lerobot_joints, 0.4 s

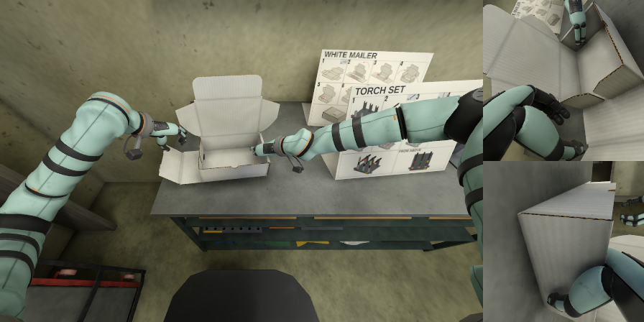R joints 101 52 -115 102 2 -15 52, 569 -73 28, 69 2 -73, -6 100 -2, 10, tips 13 28 104, 17 49 104, 3 51 104. L joints 43 53 -16 116 92 -97 21, 512 215 115, 19 13 -97, -62 78 -2, 34, tips 12 -16 105, 17 -63 105, 3 -63 105. Torso joints 229. Base. Head 0 43. Camera 148 1 487, 63 0 -78, 0 -100 0
{"right_j1.pos": 101.2, "right_j2.pos": 52.1, "right_j3.pos": -115.2, "right_j4.pos": 102.4, "right_j5.pos": 1.9, "right_j6.pos": -14.7, "right_j7.pos": 51.6, "right_grip.pos": 12, "right_thumb_x.pos": 12.6, "right_thumb_y.pos": 27.7, "right_thumb_z.pos": 103.8, "right_index_x.pos": 17.3, "right_index_y.pos": 49.3, "right_index_z.pos": 104.0, "right_middle_x.pos": 3.4, "right_middle_y.pos": 51.1, "right_middle_z.pos": 104.0, "left_j1.pos": 43.1, "left_j2.pos": 52.7, "left_j3.pos": -15.9, "left_j4.pos": 115.8, "left_j5.pos": 91.5, "left_j6.pos": -97.5, "left_j7.pos": 21.2, "left_grip.pos": 42, "left_thumb_x.pos": 12.2, "left_thumb_y.pos": -15.9, "left_thumb_z.pos": 104.7, "left_index_x.pos": 17.4, "left_index_y.pos": -62.6, "left_index_z.pos": 105.0, "left_middle_x.pos": 3.2, "left_middle_y.pos": -62.8, "left_middle_z.pos": 104.8, "t1.pos": 228.9, "forward.pos": 0.0, "left.pos": 0.0, "turn_left.pos": 0.0, "pan.pos": 0.0, "tilt.pos": 43.0}

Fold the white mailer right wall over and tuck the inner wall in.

{"right_j1.pos": 99.1, "right_j2.pos": 52.4, "right_j3.pos": -113.6, "right_j4.pos": 102.2, "right_j5.pos": 0.3, "right_j6.pos": -15.2, "right_j7.pos": 51.2, "right_grip.pos": 17, "right_thumb_x.pos": 12.6, "right_thumb_y.pos": 25.5, "right_thumb_z.pos": 104.8, "right_index_x.pos": 17.2, "right_index_y.pos": 52.2, "right_index_z.pos": 104.9, "right_middle_x.pos": 3.4, "right_middle_y.pos": 52.3, "right_middle_z.pos": 105.2, "left_j1.pos": 37.3, "left_j2.pos": 58.9, "left_j3.pos": -12.5, "left_j4.pos": 116.8, "left_j5.pos": 88.1, "left_j6.pos": -96.5, "left_j7.pos": 46.1, "left_grip.pos": 43, "left_thumb_x.pos": 12.4, "left_thumb_y.pos": -15.5, "left_thumb_z.pos": 104.7, "left_index_x.pos": 17.4, "left_index_y.pos": -63.1, "left_index_z.pos": 104.9, "left_middle_x.pos": 2.6, "left_middle_y.pos": -63.1, "left_middle_z.pos": 104.9, "t1.pos": 228.7, "forward.pos": 0.0, "left.pos": 0.0, "turn_left.pos": 0.0, "pan.pos": 0.0, "tilt.pos": 42.9}
